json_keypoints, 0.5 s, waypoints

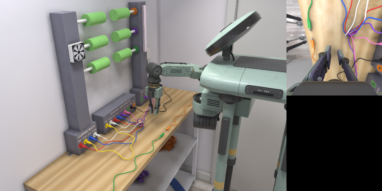R 536 -49 92, 0 2 -100, 100 -3 0, 19. Base. Camera -66 1091 753, 46 -79 -40, -87 -49 -3
{"arm": {"points": [535.3, -51.0, 212.2, 516.1, -48.4, 92.1, 555.5, -49.4, 92.3]}, "base": [0.0, 0.0, 0.000]}

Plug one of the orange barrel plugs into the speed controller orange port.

{"arm": {"points": [532.4, -56.0, 212.6, 512.7, -54.4, 92.6, 552.2, -54.6, 92.6]}}
